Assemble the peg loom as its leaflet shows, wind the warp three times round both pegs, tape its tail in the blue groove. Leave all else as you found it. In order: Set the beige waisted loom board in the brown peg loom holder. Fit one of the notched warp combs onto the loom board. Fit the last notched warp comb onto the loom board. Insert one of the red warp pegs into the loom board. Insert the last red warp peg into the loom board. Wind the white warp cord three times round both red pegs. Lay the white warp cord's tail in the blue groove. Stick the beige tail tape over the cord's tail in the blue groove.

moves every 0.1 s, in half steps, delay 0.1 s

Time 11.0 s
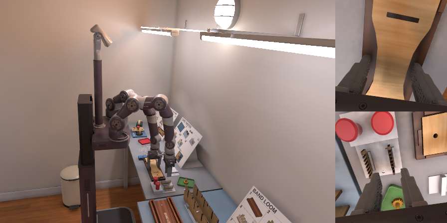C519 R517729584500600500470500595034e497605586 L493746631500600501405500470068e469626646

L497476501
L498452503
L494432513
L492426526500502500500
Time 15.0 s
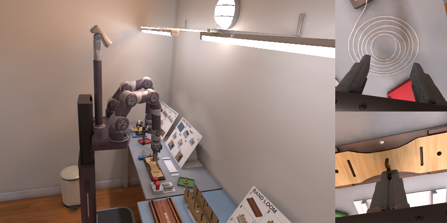C519 R491733638500600499470501595005e479608629 L476728702500600500405500530068e467602700

R465508573
R474512545
R487510523
hold
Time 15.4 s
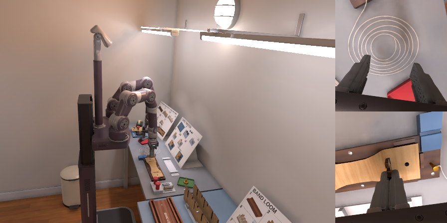C519 R486735649500600499470501595005e474610637 L476728702500600500405500530068e467602700

hold
hold
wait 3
R498498496
hold
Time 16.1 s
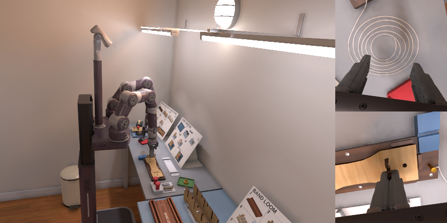C519 R486735649500600500470500595005e474610637 L476728702500600500405500530068e467602700

hold
hold
R501512496
R501524491
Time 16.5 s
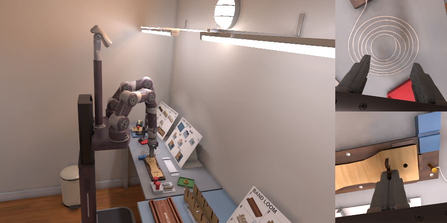C519 R486735649500600500470500595005e474610637 L476728702500600500405500530068e467602700

R501528491
R500524493
R498520496
R498516499
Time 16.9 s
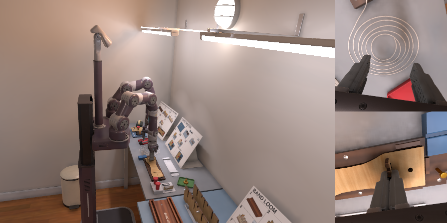C519 R486742648500600500470500595005e477616638 L476728702500600500405500530068e467602700

R498516499
R498516499
hold
hold
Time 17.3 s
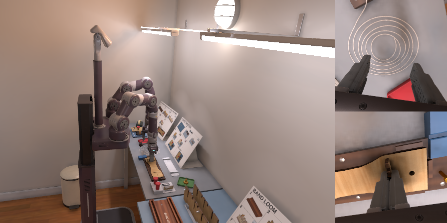C519 R486744648500600500470500595005e477618639 L476728702500600500405500530068e467602700

hold
R498498499
hold
hold
hold
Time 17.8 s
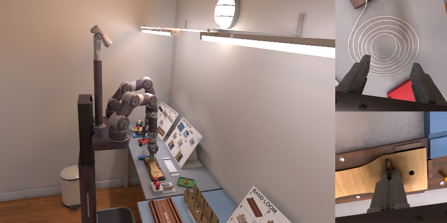C519 R486744648500600500470500595005e477618639 L476728702500600500405500530068e467602700

R498498499500500500519
hold
hold
hold
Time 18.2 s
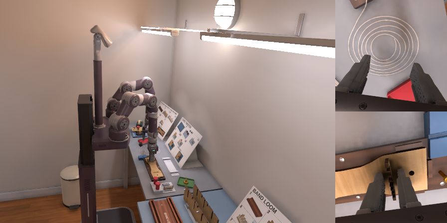C519 R486744648500600500470500595024e477618639 L476728702500600500405500530068e467602700

hold
R498486499
R498466496
R501444491
R505430482500500500508
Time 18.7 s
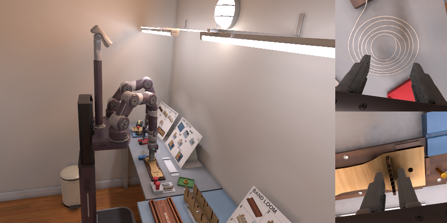C519 R486738647500600500470500595024e476612636 L476728702500600500405500530068e467602700

R515440460
R527466432
R537486414
R541498404
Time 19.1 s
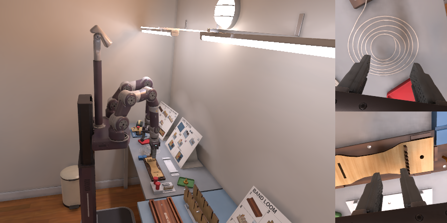C519 R492729635500600500470500595032e479604626 L476728702500600500405500530068e467602700

R540502402
R539502401
R538502402
R539502401
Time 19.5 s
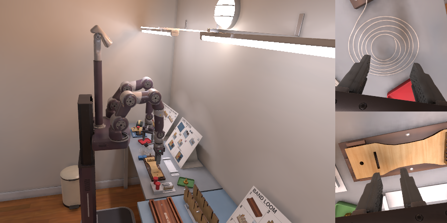C519 R500730615500600501470499595032e487604611 L476728702500600500405500530068e467602700

R540502402
R540502402
R539502401
R539502401
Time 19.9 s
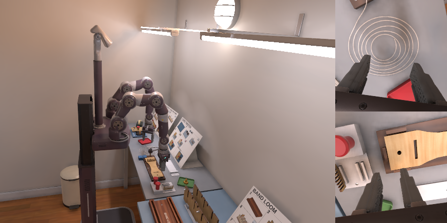C519 R508730598499600501470499595032e490605599 L476728702500600500405500530068e467602700

R539502403
R538502402
R534500412
R526500430
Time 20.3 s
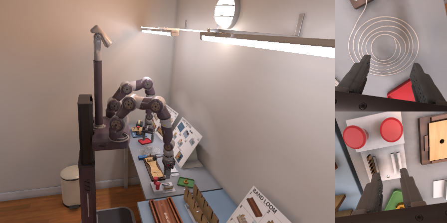C519 R517731576500600501470499595032e493608581 L476728702500600500405500530068e467602700

R518500456
hold
R499498497
R497498501
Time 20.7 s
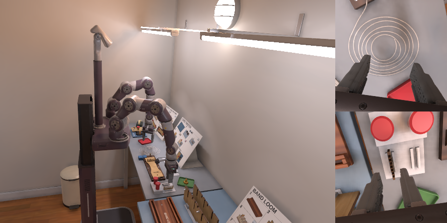C519 R520731571500600501470499595032e494609577 L476728702500600500405500530068e467602700

hold
hold
hold
R498498503
hold
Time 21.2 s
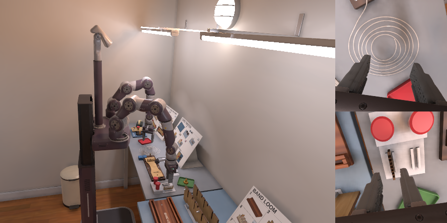C519 R519731571500600500470500595032e494609578 L476728702500600500405500530068e467602700

hold
hold
R497522501
R497546501
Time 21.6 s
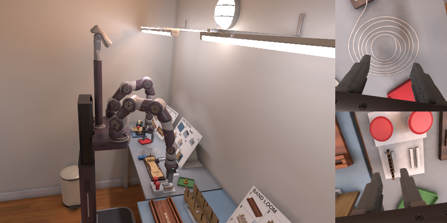C519 R520731571500600500470500595032e494609578 L476728702500600500405500530068e467602700

R498554499
R498548499
R497544501
R497536501
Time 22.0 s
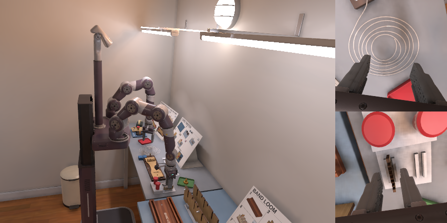C519 R519744571499600500470499595032e498620576 L476728702500600500405500530068e467602700

R497522501
hold
R499498502
R499496502498500499468
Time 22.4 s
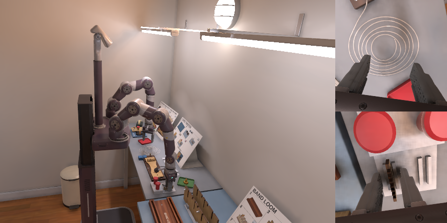C519 R519747571500600500470500595032e499623576 L476728702500600500405500530068e467602700

hold
hold
R497498501
hold
hold
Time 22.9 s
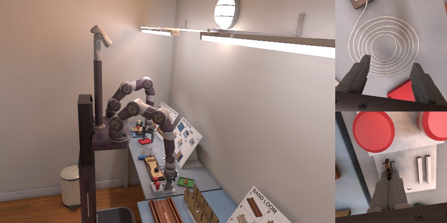C519 R519747571500600500470500595005e499623576 L476728702500600500405500530068e467602700

R497476501
R497454501
R495438507
R489436517
